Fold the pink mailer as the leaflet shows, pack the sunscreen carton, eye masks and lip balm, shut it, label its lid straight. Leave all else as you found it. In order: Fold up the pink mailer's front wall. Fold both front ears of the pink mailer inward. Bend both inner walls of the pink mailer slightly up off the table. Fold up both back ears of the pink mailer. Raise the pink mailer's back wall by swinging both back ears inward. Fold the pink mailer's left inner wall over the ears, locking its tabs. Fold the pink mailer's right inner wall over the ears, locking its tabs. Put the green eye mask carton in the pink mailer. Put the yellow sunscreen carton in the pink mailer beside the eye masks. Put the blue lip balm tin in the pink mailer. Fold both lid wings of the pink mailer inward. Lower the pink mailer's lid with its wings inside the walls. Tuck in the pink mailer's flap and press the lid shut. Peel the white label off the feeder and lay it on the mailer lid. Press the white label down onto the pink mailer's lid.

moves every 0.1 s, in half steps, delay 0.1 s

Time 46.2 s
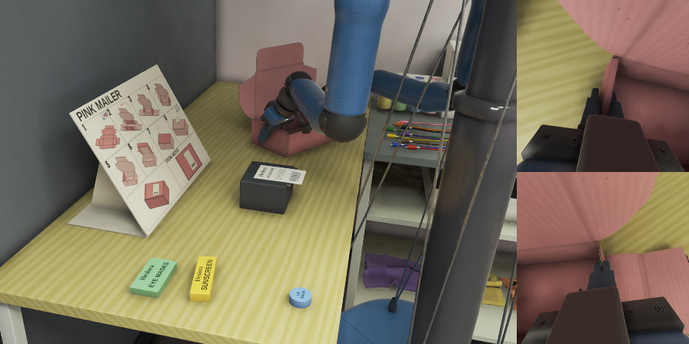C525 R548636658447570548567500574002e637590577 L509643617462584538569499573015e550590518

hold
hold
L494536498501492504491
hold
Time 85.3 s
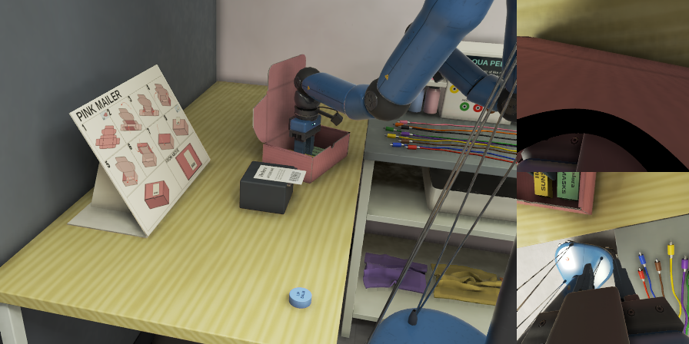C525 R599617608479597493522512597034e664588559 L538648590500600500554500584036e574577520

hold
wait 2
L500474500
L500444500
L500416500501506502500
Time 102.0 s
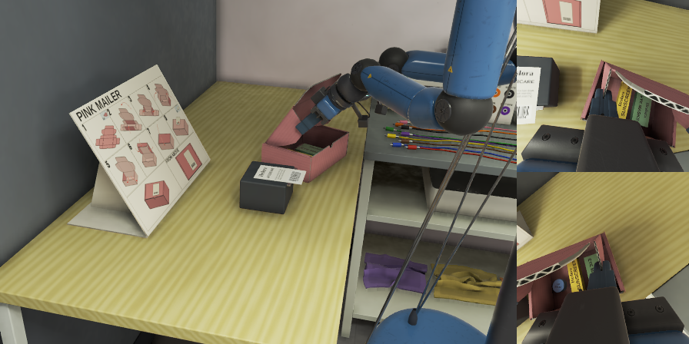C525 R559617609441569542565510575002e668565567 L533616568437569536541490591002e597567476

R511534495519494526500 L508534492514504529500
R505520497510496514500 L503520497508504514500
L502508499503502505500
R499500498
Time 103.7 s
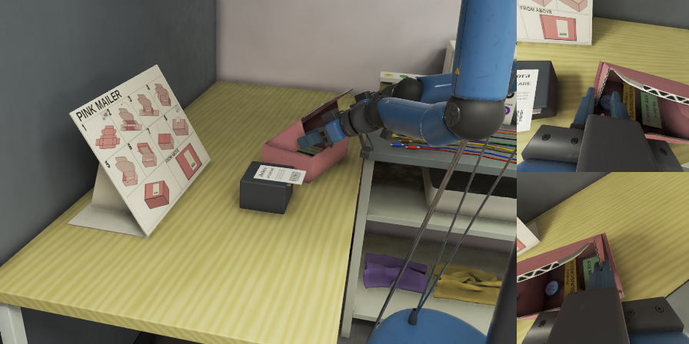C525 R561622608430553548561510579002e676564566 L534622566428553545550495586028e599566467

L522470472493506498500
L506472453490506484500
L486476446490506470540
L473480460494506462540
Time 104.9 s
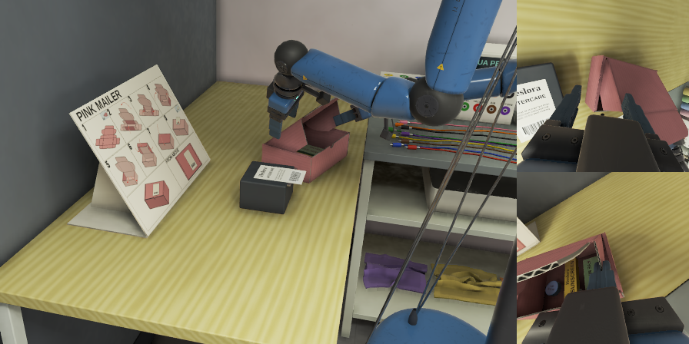C525 R561622608430553548561510578002e676564566 L520610563504585553548452573070e583566487

R502500501 L530542575490534471500
R505504503503500505500 L532546550490522486500
R506510500508498508500 L523548523492506500500
R506508498509494504500 L514550507493500506500
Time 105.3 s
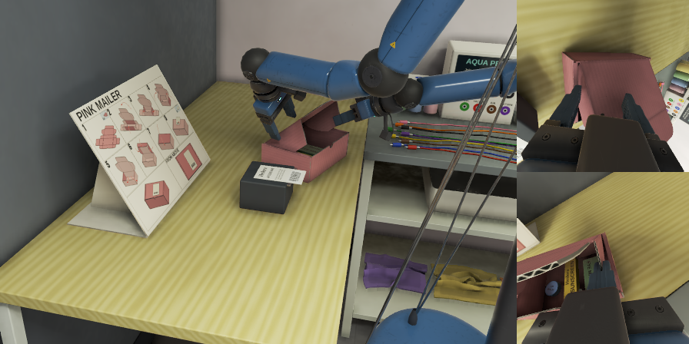C525 R561623608429552548561510579002e676564566 L523619579533582546551443565070e565558503

R504502499508492498526 L508546498493500506500
R498498501505494497500 L511538495
hold
L511530495
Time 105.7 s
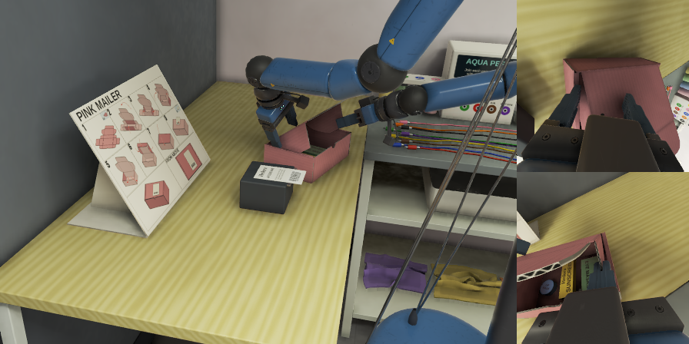C525 R563624608427548548558506581002e677563565 L523624581530585544552447567071e565557505

hold
L511526495
R502498499 L511526495498500499500
R515486494501498498500
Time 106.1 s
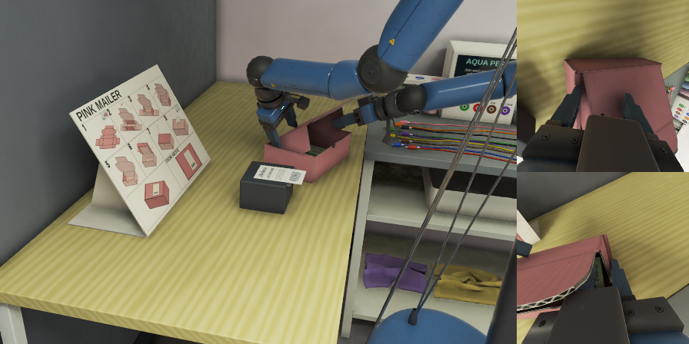C525 R562623608427548548557505582028e677563566 L523625581529585543553448567068e565558505

R530476490503496495500 L511526495496500499500
R537476499497496490500 L512528497490500503500
R537482513490496486500 L512530499483500506500
R536486519486496485500 L513532501482500509500
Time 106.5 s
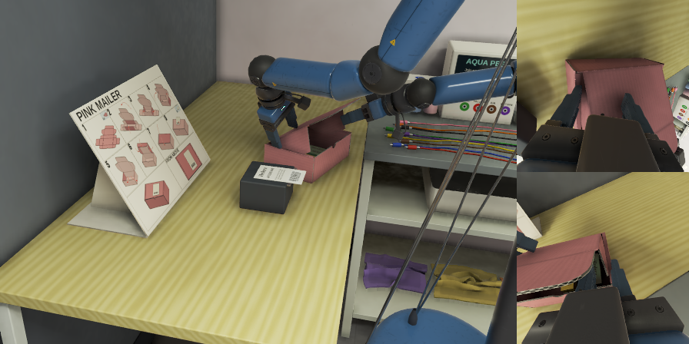C525 R568619607428551547556503583028e683561564 L524625581527587541554451568068e566558505

R547498506478496479472 L513532501480498511500
R569516480465494470500 L512534499478498512500
R569524447453492463500 L510536499477500514500
R550524416444490459500 L510536499477500514500
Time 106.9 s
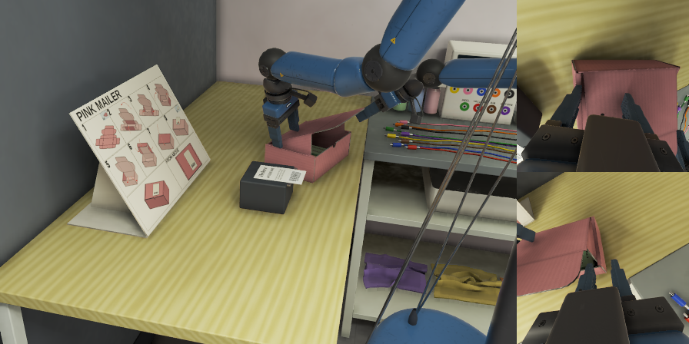C525 R581619607437570533554509584028e687558554 L524627581518594528558467574068e568557508

R514516395444486461500 L510534497478498512500
R472506383449486470500 L507534496482498511500
R436500382456488481500 L505532497484498510500
R410500387464490491500 L505532497488498509500
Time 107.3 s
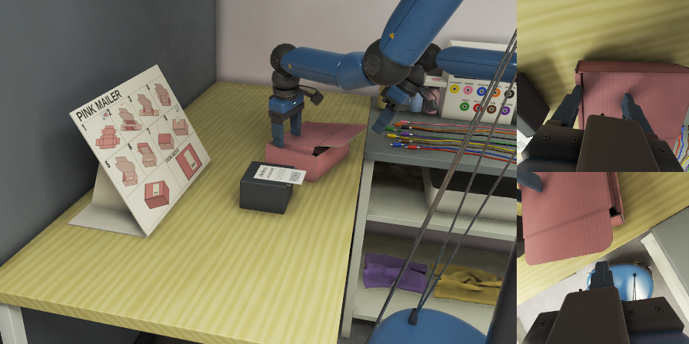C525 R585622585457590496552528581000e683561558 L525629582507599512561487578068e569556513

R397504399474494494500 L505530497493498506500
R399510415481494492500
R422510440487494491500 L505526497501498498500
R462506473
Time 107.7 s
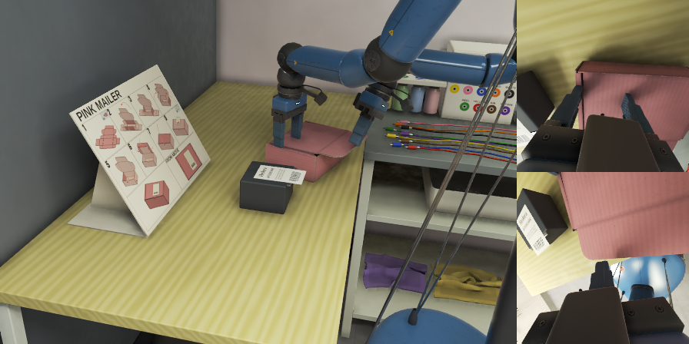C525 R563623561465590474549542577000e661566570 L525630582501600504562497579069e569555516

R488502495
hold
hold
hold
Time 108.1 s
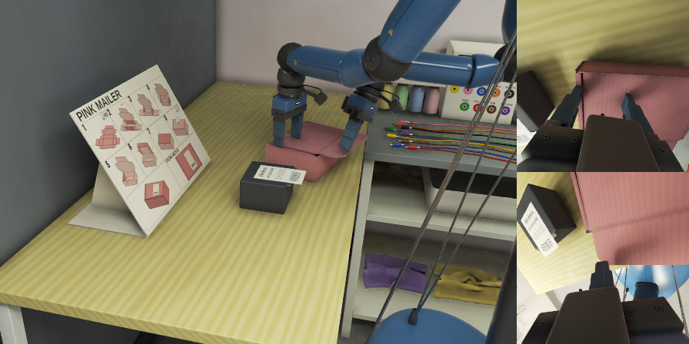C525 R560623559466590473549542576000e660567570 L525630582500600503562497579069e569555516

hold
R493504504
hold
R495502503
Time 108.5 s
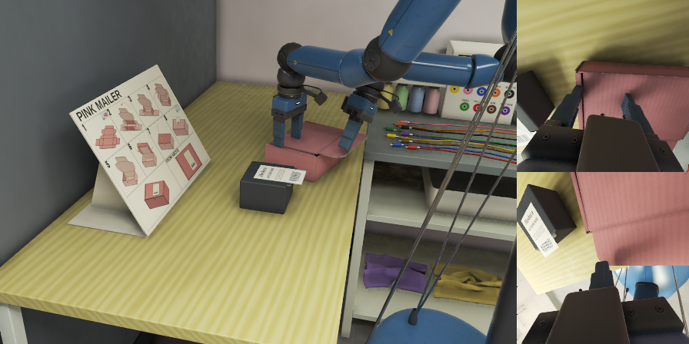C525 R560623559466590473549542577000e659567570 L525630582500600503562497579069e569555516

hold
hold
hold
L503508497503496497500
L504494499503494497500
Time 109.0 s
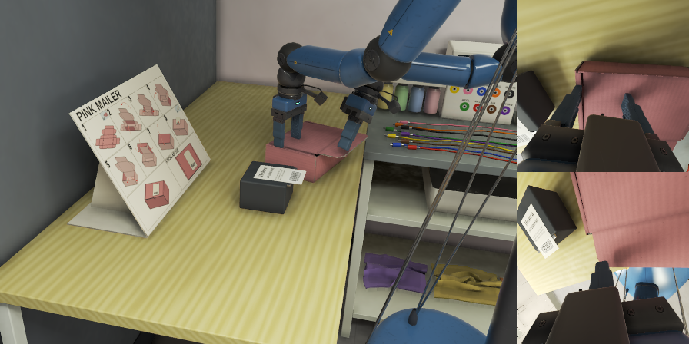C525 R560623559466590473549542576000e659567570 L525630582501600503561497579069e569555516

L507492502504494499500
L511496503
L509504502
L504510501
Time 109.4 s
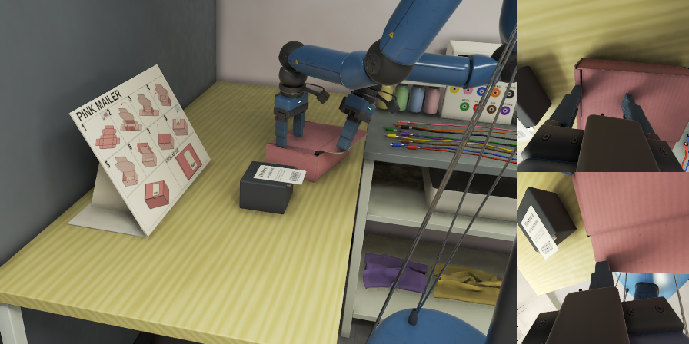C525 R559623559466590472549542576000e659567570 L527629582501600505559495581070e571556515

L502520499
L501526498
L501528498
hold
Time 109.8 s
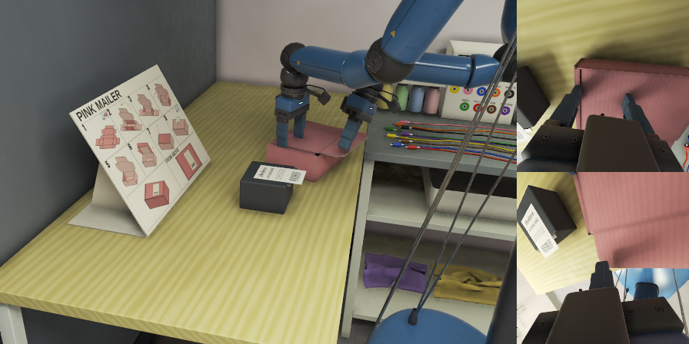C525 R560623559466590473549542577000e659566570 L527630582500600505559496581070e571555515

hold
R509520510497494497500
R521540517494490493500
R514548513494492491500 L499526498
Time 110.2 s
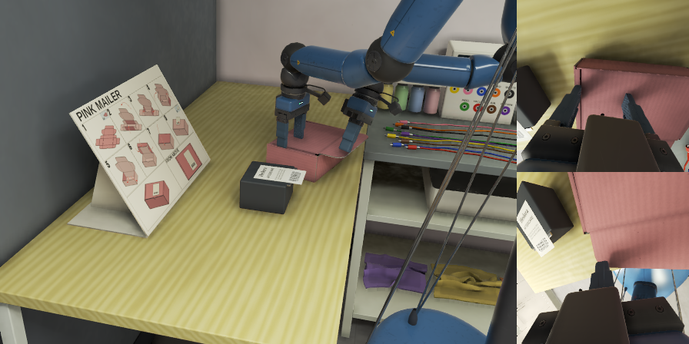C525 R562626560468590470547542577000e659567570 L527630582500600503559497581070e570555516

R502550506496494491500
R499552502496494491500
R502556501496496491500
R504558499498498492500
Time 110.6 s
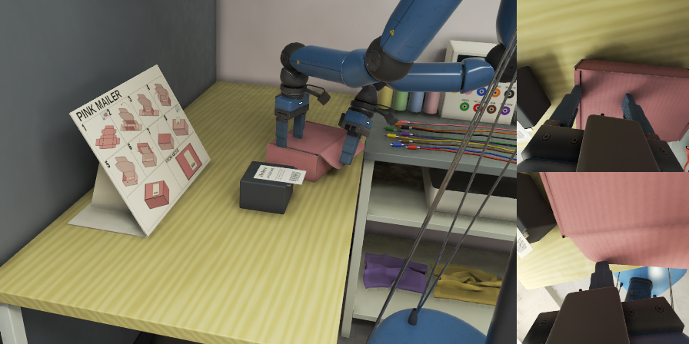C525 R562636561474590465546543578000e655567570 L527630583500600503559498581070e570555516

R502554499499500498500 L503524497505500495500
R493534504504504507500 L503524497507500494500
R489514507510508514500 L503522497509500494500
R487506507514514521500 L503522495512500491500
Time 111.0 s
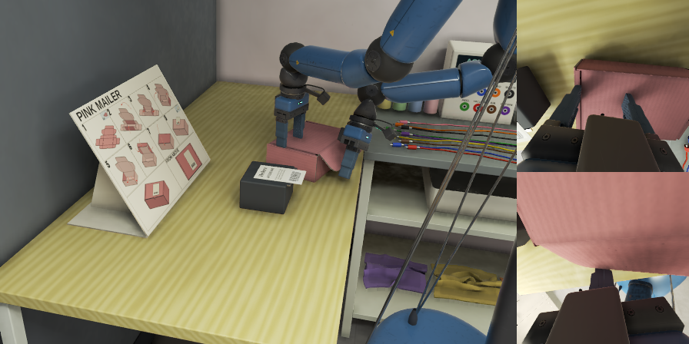C525 R562645561472590467546543578000e653567570 L527630583501600505559496581070e570555516

R482498509518516528500 L503520495514500490500
R478484510518516530500 L503520495515500488500
R476470510516516529500 L503518495517500485500
R476458510511512520500 L503516495521500484500
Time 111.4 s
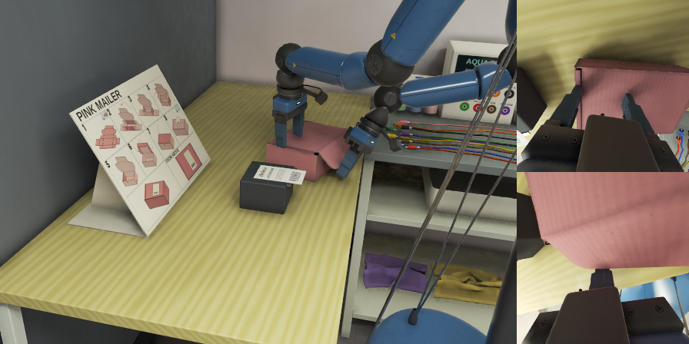C525 R560644563451586483547542578000e662566570 L527629582506599512558486580069e570556513

R476452510505506511500 L503514495526500481500
R474448513502502506500 L502512493529500476500
R469448514501500502500 L502512493529500476500
R468454519496496493500 L502514493524500479500
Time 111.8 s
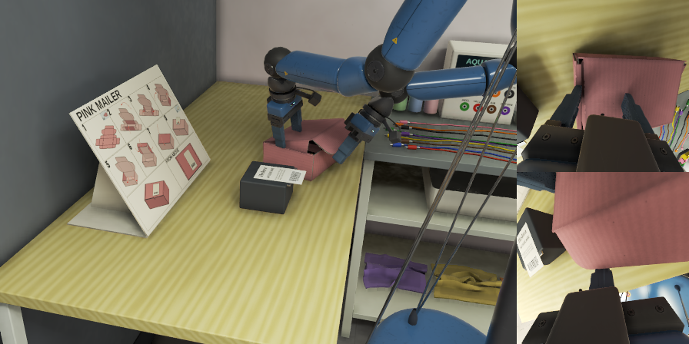C525 R557633565445582488546542578000e667566570 L526627582518594530556465575068e569558508

R467462523492494486500 L504516493516500483500
R466470529490492486500 L508522490508500490500
R470476535490492486500
R472480534493494489500 L517528485495506497500
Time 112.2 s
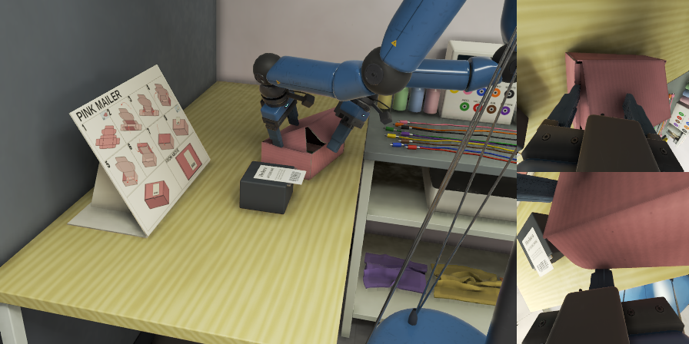C525 R553628568456587480547542578000e659567570 L524624583525587543550451571074e567558505

R475482531494496493500
R479484524 L519536478
L519538477488510503505
R483482513
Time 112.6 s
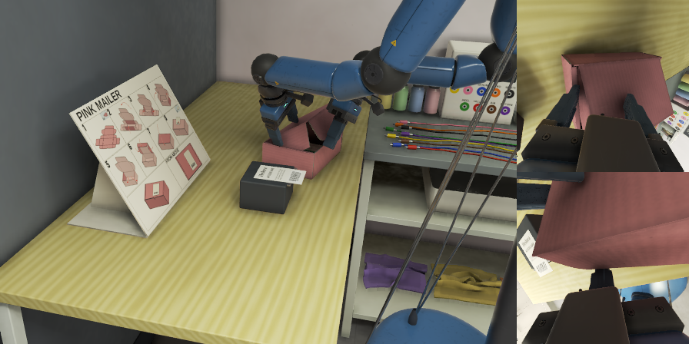C525 R552628572463589474547542578000e651567571 L524624584526585546548447570076e567558505

hold
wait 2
R486486510502494506500 L509534487495500497500
R490488509502488506500 L503530495504488493500
R491490506503492505500 L498528499506480492500
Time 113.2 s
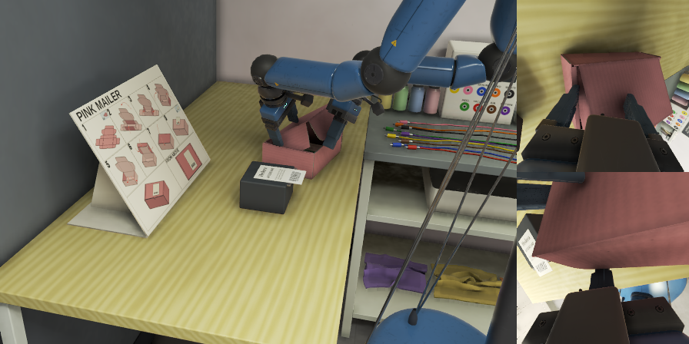C525 R552628572463589473544542579000e650567571 L524624584527584548546445570076e566558505

R487492505503498505500 L498526501507480494500
R485494506 L498524501503482495500
R484496508 L501524502501484498500
R480498509
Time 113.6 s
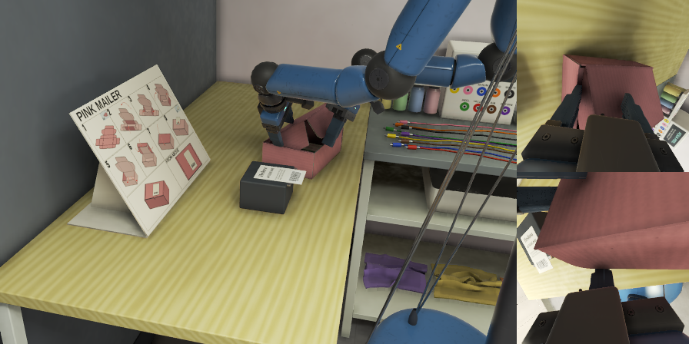C525 R551627572462589473540542581000e650567571 L522624584523580556533440573068e568560502

R476498510 L505524503499496498500
R474498511
R474496511
hold
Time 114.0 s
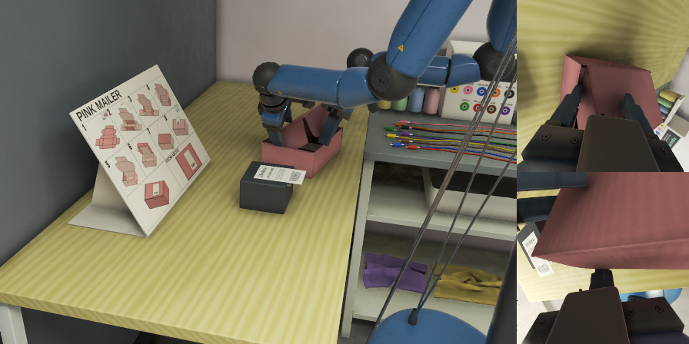C525 R548627574462589473541542581000e647567572 L522624584520580557530439574069e569560501

L510526497
R490494503
hold
R491494504 L510528497494504502500
R495494512499502502500 L513532501483512506500
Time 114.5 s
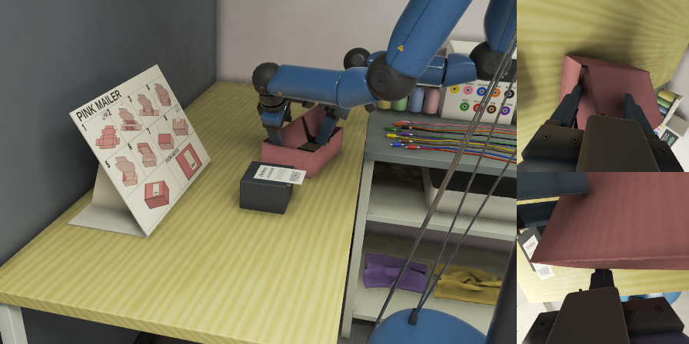C525 R546627575462589473541542581000e645567572 L521624585520579558529439574070e569560501

R497494521 L517538502470522512500
R499494527 L520542499461526516500
R498490532501502504500 L523548494458524519500
R497488528 L522554490458516519500
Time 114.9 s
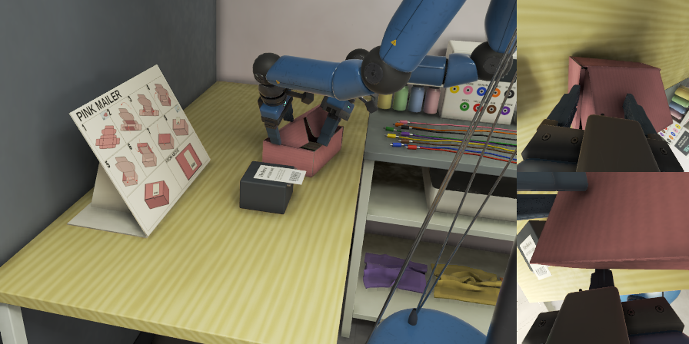C525 R548628577463589473541542581000e646567572 L522624586520587544542452577074e566557507

R496486524504502507500 L521560484459508519500
R491482519505504513500 L520566482463504518506
R484480517506506515500 L519568478465504515500
R479478516505506513500
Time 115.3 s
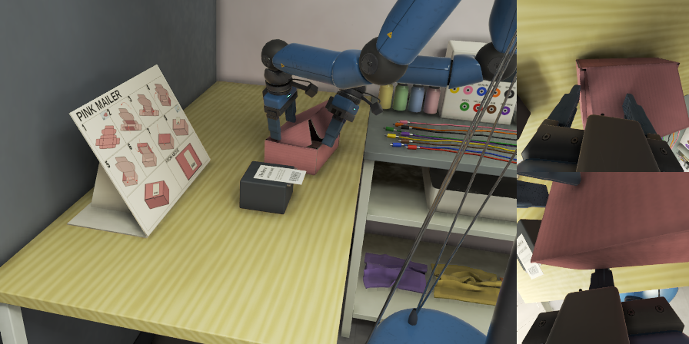C525 R552630579461589474542542581000e650567571 L522623588512595529550469581073e566555513

hold
hold
hold
L523568475
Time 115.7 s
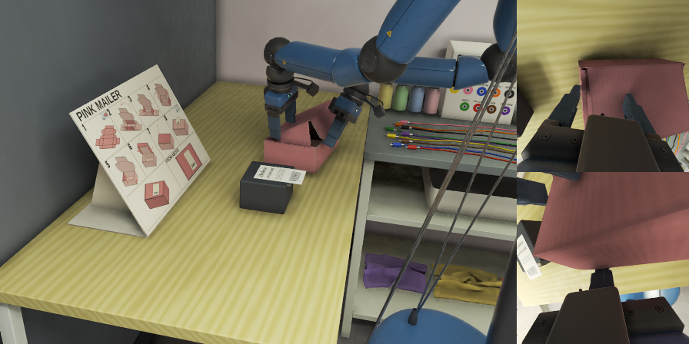C525 R553630579459588476542541581000e652567571 L522623588510596526550472582073e566555514

hold
hold
R477480514501502504500 L521552484479504497500
R479484514502500499500 L518538491481502491500
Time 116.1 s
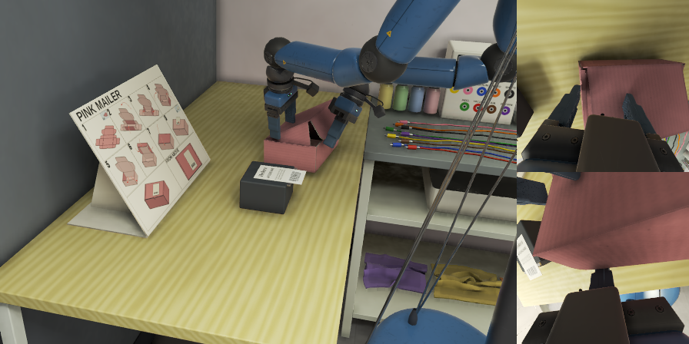C525 R553630579459588476542541581000e652567571 L522623588511596526550472582072e566555514

R481484513504500499500 L511524495485502491500
R480482511506500498500 L507514496490504494500
R480482511509500494500 L505510497491504496500
R476484512510500491500 L505508495491504496500
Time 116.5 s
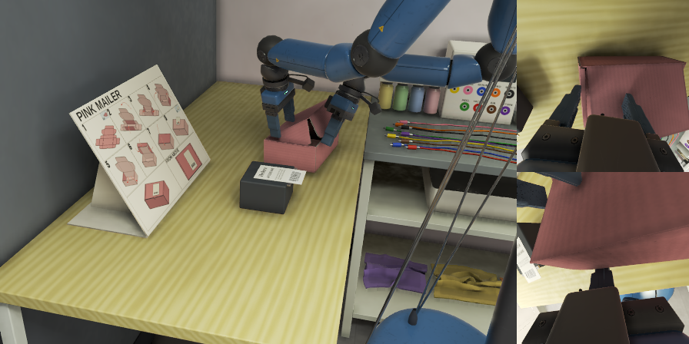C525 R551629581464591478543537582000e649567571 L522623589518596522548472583071e563552516

R471486514510498491500 L506508492492506494500
R467484517510498491500 L508508492492506492500
R465484517509500494500 L514510490492508492500
R467484515508500498500 L517514487
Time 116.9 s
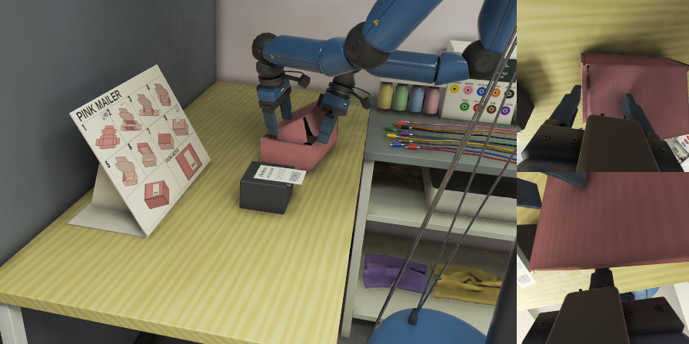C525 R548629582476595483545527585000e640566574 L520621591521596520547472584071e559549520

R469482514 L520516482492508494500
R474482513505502505500
hold
hold
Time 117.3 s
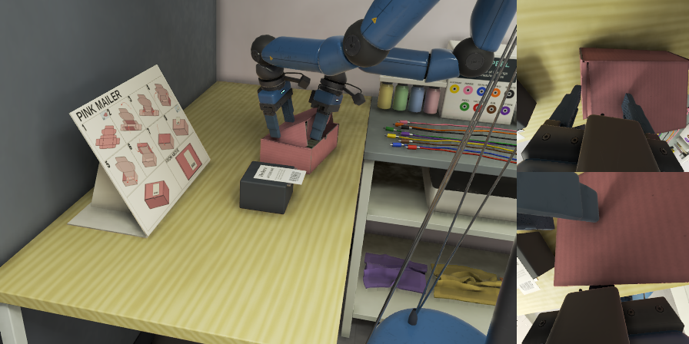C525 R544627584475596485545525586000e636565574 L522623589524596517549473583070e559548520

hold
R502500499499500504500 L503506497495502503500
R507500496496502507500 L505510497491502504500
R511500493492502510500 L507512496491500506500
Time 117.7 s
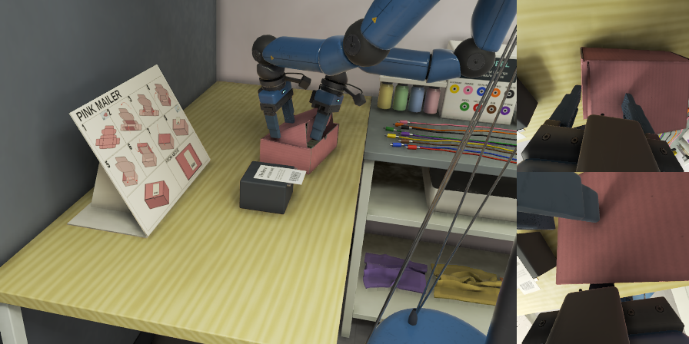C525 R544627584474595485545526586000e637565574 L522624589523596515549476583070e559548521

R513500493493502514500 L507512496492500510500
R517500494493504514500 L509514496490500511500
R521500492495504514500 L507512496490500511500
R531498494499504513500 L505512495490500511500
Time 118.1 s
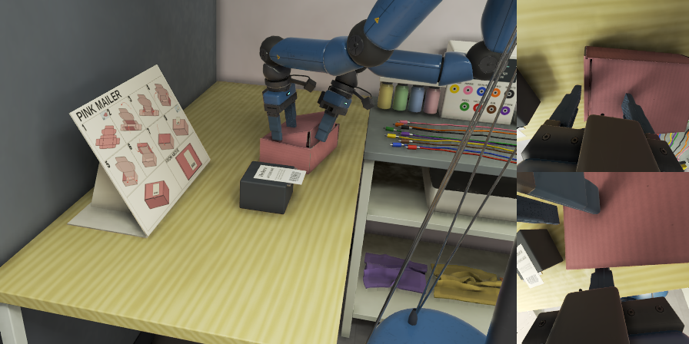C525 R548627582464591480544535583000e644566573 L524626588516598509550484585070e562548522

R547496498501504512500 L503510495490500511500
R560492507505504511500 L503512497489500513500
R569488517509504510500 L503512497486500518500
R575484532517506508500 L504514499486500518500
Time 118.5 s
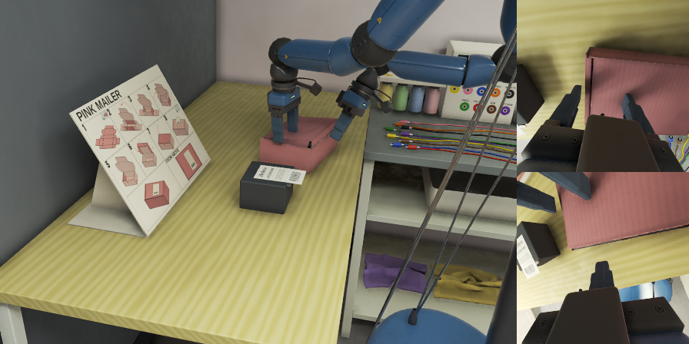C525 R559626583456588484543536583000e658567569 L524628587506600501551496586070e564549523

R576480546524506506500 L502516499490500517500
R572476562526504504500 L502516499491500515500
R565478574523504502500 L501516498492500510500
R550484572521504503500 L501518498
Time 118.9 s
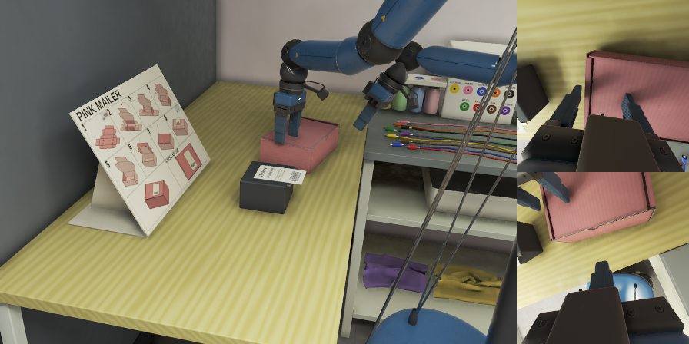C525 R576621595451587501544524586000e674563560 L525630588494600494551508586069e567548526

R535490561518504504500 L501516498
R516498539511502501500 L499500496501500496500
L499480496506500492500
R499500502 L498456499516500490500
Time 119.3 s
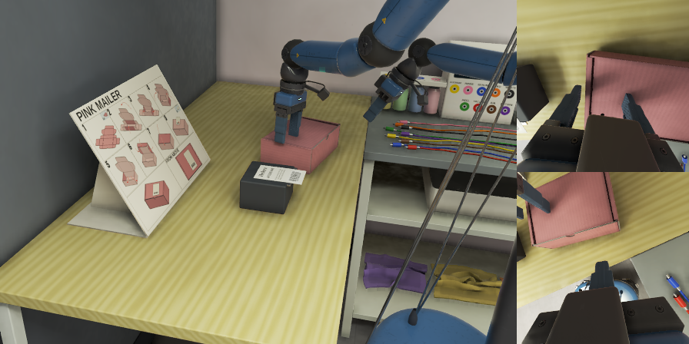C525 R582619605450586511546516588000e677562553 L525629587495600495551506586070e568549525

L502444499522500488500
L503462495514500492500
hold
hold
